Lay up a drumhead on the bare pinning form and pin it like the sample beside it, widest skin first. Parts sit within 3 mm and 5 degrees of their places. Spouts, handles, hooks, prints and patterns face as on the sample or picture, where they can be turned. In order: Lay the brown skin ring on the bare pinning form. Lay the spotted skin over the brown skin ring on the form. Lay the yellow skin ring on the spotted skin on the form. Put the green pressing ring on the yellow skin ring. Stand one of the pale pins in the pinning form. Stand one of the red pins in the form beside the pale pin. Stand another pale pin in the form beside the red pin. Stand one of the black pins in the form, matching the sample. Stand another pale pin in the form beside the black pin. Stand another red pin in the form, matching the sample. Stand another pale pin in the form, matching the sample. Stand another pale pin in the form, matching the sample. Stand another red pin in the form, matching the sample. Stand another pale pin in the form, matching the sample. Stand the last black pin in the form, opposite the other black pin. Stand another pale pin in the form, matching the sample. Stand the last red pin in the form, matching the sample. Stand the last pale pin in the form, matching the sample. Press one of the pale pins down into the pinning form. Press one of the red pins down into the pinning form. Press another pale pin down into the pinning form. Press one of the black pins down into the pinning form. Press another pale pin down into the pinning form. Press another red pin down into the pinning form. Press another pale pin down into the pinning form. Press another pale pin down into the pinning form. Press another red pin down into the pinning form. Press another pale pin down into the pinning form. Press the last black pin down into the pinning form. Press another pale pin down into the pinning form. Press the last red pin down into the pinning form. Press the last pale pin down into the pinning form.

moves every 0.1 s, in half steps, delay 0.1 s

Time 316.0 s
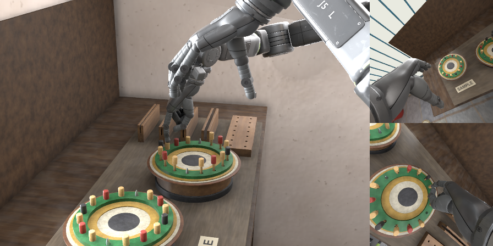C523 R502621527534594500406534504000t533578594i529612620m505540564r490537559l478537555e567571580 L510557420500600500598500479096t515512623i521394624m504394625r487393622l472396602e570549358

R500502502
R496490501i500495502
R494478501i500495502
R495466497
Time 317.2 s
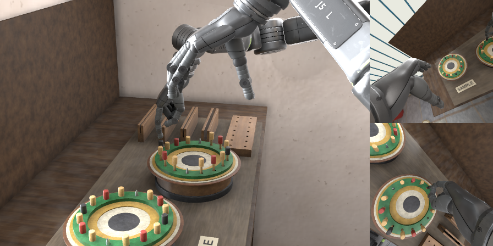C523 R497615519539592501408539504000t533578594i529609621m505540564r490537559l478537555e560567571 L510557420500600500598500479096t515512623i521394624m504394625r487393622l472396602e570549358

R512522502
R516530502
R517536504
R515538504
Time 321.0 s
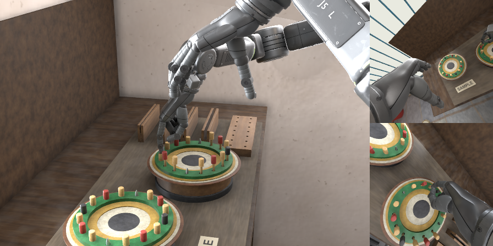C523 R498621510536593500407536504000t533578594i529610621m505540564r490537559l478537555e559571566 L510557420500600500598500479096t515512623i521394624m504394625r487393622l472396602e570549358

R499466496i500498501
R505460491i500502499e489476493
R511468478i500504499
R514480468
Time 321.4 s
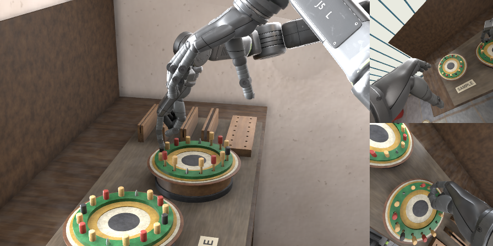C523 R498615509538592501408538504000t533578594i529607622m505540564r490537559l478537555e557567564 L510557420500600500598500479096t515512623i521394624m504394625r487393622l472396602e570549358

R513492466
R511498476
R507508489
R506516497
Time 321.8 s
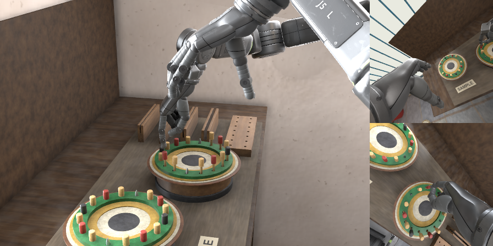C523 R500614502538592501408538504000t533578594i529610622m505540564r490537559l478537555e556567561 L510557420500600500598500479096t515512623i521394624m504394625r487393622l472396602e570549358

R508522501
R512522502
R515530504i500500499
R515536504
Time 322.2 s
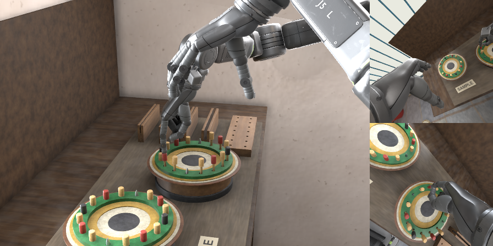C523 R501617502537593500407537504000t533578594i529612621m505540564r490537559l478537555e557570562 L510557420500600500598500479096t515512623i521394624m504394625r487393622l472396602e570549358

R512538502i499497501
R511536505i499496502
R509528505
Ri500494502
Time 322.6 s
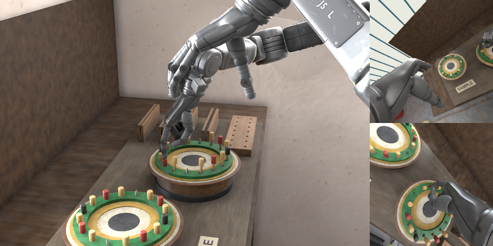C523 R502621502535594500406535504000t533578594i529615619m505540564r490537559l478537555e559572563 L510557420500600500598500479096t515512623i521394624m504394625r487393622l472396602e570549358

Ri500493503
hold
Ri500490504
R511520505i500491503
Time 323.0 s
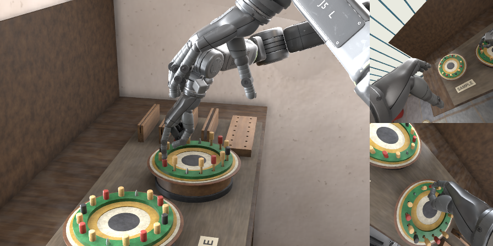C523 R502621502534594500406534503000t533578594i529614619m505540564r490537559l478537555e559572563 L511557420500600500598500479096t515512623i521394624m504394625r487393622l472396602e570549358

R517520504i500490504
R515514504
R505506503
R496494503i499488504
